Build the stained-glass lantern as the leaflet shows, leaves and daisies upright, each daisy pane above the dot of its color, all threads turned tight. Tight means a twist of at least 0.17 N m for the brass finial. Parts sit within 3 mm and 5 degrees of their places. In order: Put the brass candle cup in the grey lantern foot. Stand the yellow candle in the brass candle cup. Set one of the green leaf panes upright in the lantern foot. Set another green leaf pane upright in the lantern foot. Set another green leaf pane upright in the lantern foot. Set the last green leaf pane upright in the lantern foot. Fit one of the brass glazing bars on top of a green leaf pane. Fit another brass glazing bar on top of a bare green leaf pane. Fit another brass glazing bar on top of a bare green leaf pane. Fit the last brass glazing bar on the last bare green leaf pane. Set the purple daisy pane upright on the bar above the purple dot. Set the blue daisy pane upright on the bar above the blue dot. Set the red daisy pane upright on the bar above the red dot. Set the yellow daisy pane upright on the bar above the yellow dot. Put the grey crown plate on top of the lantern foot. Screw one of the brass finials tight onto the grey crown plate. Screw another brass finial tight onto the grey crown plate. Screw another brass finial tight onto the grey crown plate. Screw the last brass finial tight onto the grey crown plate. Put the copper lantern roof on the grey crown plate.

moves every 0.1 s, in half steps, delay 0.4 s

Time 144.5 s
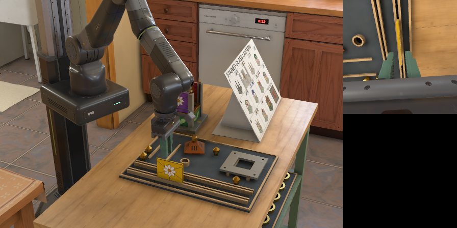C527 R501713591500600500457500410020e471593654

R497542501
R500546500
R500536500
R499528502
R497522503500500500480
R499512502
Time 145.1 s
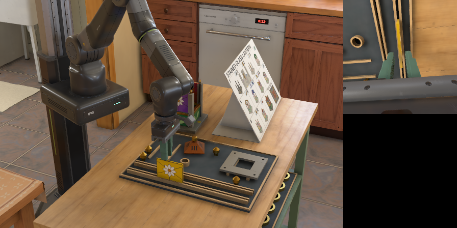C527 R501718591500600500457500410020e472595652

R499504502
hold
hold
hold
R499494502
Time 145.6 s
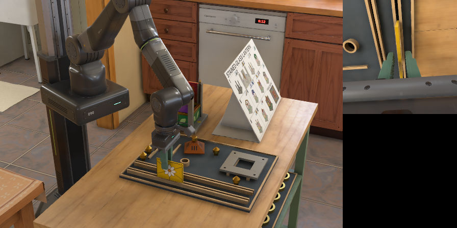C527 R501725591500600500457500410020e474599649

R499472502
R499450502
R500438506500504500500
R504436517500508500500
R511440543500516500500
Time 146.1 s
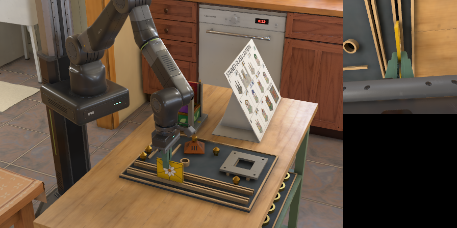C527 R501725591500600500457500410004e474599650

R517444571500528500500
R523444595500538500500
R527444607500544500500
R529444612500544500500
R529444612502546501500
